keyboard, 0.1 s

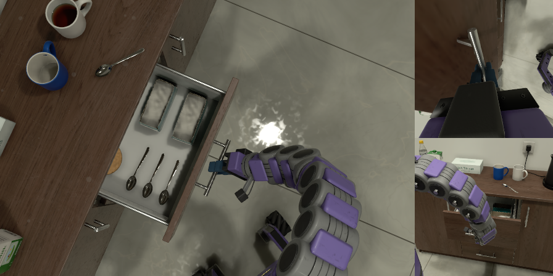R 24 1513 59, -70 71 -1, 68 67 -30, 12. Base. Camera 1592, 0 100 9, 100 0 0

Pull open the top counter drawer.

> d12 s6 x12
